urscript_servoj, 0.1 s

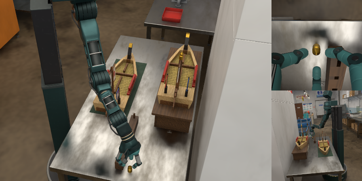R joints 82 31 62 19 -57 150, 189 -525 69, 0 0 -100, -55 84 0, 40, tips 0 -28 152, 24 14 153, -25 14 153. Torso joints 760. Base. Camera -35 -1452 1294, 19 74 -64, 97 -23 2
servoj([1.4242, 0.5498, 1.0755, 0.3302, -1.0032, 2.6200])
rq_move(186)
set_thumb([0.000, -0.028, 0.152])
set_index([0.024, 0.014, 0.153])
set_middle([-0.025, 0.014, 0.153])
set_torso([0.760])
set_base([0.000, 0.000, 0.0000])

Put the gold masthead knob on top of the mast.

servoj([1.4207, 0.5439, 1.0835, 0.3239, -0.9977, 2.6192])
set_index([0.025, 0.014, 0.153])
set_base([0.000, 0.000, -0.0001])
